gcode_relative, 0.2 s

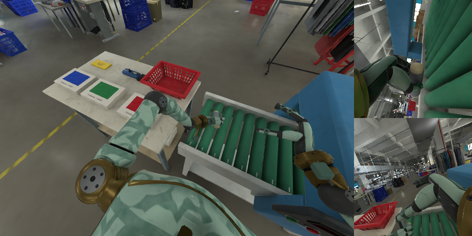R 415 -129 1138, 38 88 -29, 91 -30 29, 81, tips 13 -10 103, 18 89 104, 3 90 105. L 519 -8 884, 66 -14 -74, -31 85 -43, 24, tips 13 -19 104, 17 -55 105, 3 -56 105. Camera 119 29 1436, 49 25 -84, 45 -89 0

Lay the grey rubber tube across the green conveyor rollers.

T2 G91 G1 X8.0 Y-12.5 Z-13.8 A6.6 B-0.5 C-5.0 S8.9
